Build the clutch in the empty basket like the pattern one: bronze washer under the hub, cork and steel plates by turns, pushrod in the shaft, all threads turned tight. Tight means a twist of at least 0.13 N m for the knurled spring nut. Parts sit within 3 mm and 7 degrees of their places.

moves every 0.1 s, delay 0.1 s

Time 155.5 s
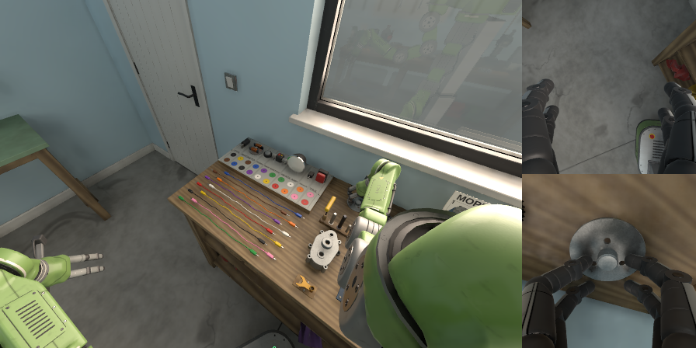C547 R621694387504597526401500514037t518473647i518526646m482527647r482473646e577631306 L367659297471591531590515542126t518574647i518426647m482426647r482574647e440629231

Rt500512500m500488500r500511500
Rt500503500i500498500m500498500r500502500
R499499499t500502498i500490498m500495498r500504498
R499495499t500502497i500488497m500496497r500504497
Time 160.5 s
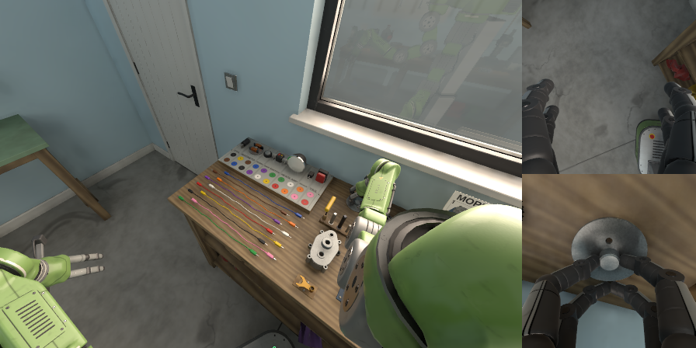C547 R620694387504597525401500514020t518483646i518519646m482507643r482496643e577631306 L367659297471591531590515542126t518574647i518426647m482426647r482574647e440629230

R499483498t500508497i500489497m500499500r500501500
R499486498i500488496m500498499
R500490499t500509496i500486495m500496498r500504498
Rt500510496i500484494m500494497r500506497
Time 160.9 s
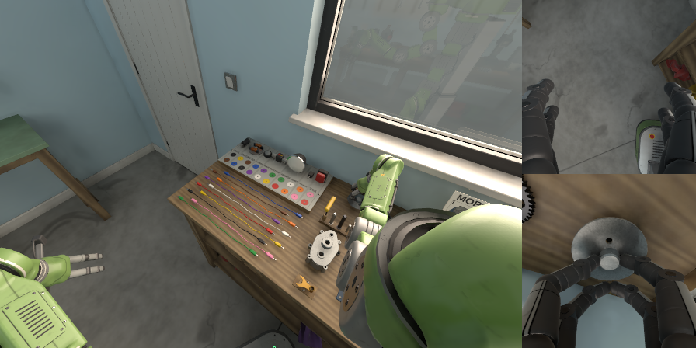C547 R620687387504597526401500514020t518483647i518520647m482508644r482494644e577631306 L367658297471591531590515542126t518574647i518426647m482426647r482574647e440629230

Rt500512496i500482494m500493497r500507497
Rt500513495i500480492m500491496r500509496
Rt500515494i500478491m500489495r500511495
Ri500479492m500490495r500510495
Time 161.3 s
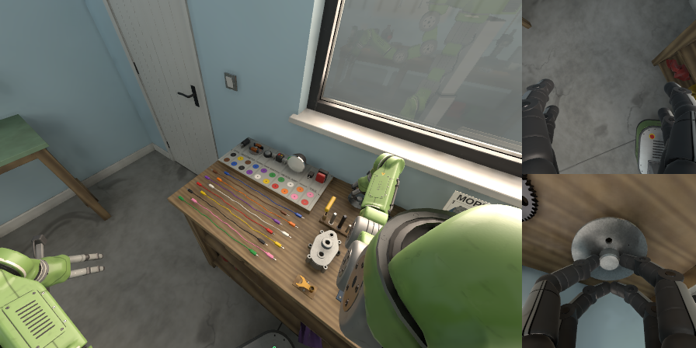C547 R620687387504597526401500514020t518483647i518519647m482507643r482495643e577630306 L367658297471591531590515542126t518574647i518426647m482426647r482574647e440629230

R499494498t500514494i500480492r500509495
R499488499m500491496r500508496
R500479499i500481493
R500469499t500513495
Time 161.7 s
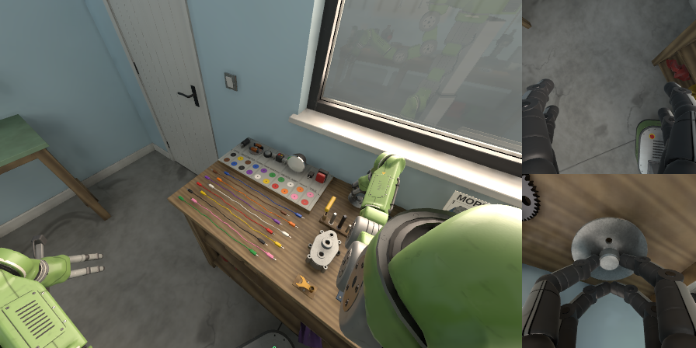C547 R620685387504597526401500514020t518483646i518519646m482507643r482496643e577630306 L367658297471591531590515542126t518574647i518426647m482426647r482574647e440629230

R500462498i500481492
R499459498
R496461497
R493461497500501500500
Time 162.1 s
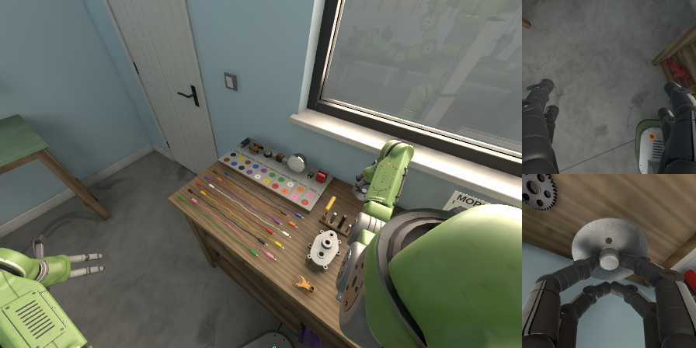C547 R620671387504597526401500514020t518483647i518519646m482507643r482496643e577627307 L367658297471591531590515542126t518574647i518426647m482426647r482574647e440629230

R481466492500502500500
R467471487500504500500
R454477481499505500500
R447478479499506501500
